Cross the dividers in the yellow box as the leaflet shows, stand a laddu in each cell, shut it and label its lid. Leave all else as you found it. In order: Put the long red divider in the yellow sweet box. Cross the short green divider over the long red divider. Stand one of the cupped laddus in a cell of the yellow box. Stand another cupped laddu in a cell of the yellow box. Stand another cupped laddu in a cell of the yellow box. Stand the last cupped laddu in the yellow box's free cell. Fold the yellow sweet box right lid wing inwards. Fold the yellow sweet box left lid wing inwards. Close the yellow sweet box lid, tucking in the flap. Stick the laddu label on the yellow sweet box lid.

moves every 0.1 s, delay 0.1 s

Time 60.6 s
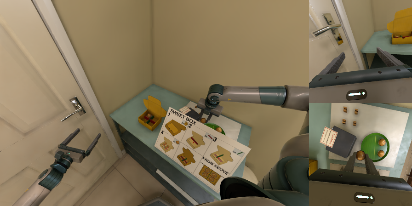C543 R581652370510599514579501438034e641560314 L397655349516518597598511482128e366629202

R442452518
R438456516e458490545
R434462513e453490546
R431467511e448491546
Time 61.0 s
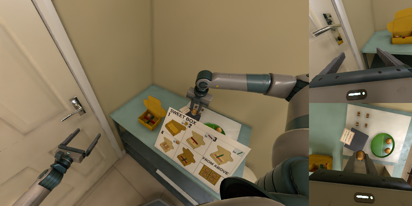C543 R563638376510599514579500438034e632558326 L397655349516518597598511482128e366629202

R428474508e444492545
R426480507
R425487506
R424495505
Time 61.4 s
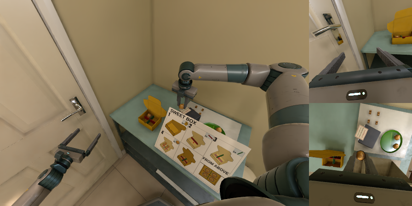C544 R541630380511598514579500438034e616555340 L398655348516518597598511482128e366629202

R425505504
R427515505e432511529
R432528506e434514524
R438538509e437520519
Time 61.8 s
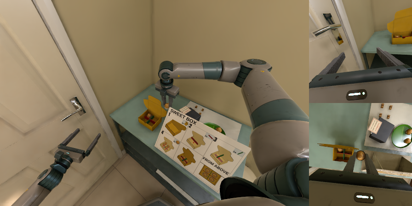C544 R518632382511599513579500438034e595556351 L398655348516518597598511482128e366629201

R451550512
R464559516
R480564520
R493563521
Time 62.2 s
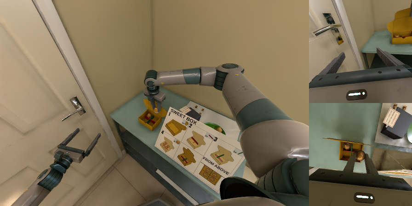C544 R503647386511599513579499438034e578563356 L398655348516518597598511482128e366628201

R501552518
R505539514
R505524509
hold
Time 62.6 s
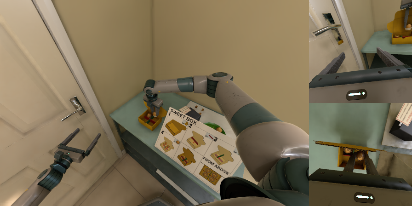C544 R502663391511599513579500438034e572573355 L398655348516518597598511482128e366628201

hold
R502501500
hold
hold
hold
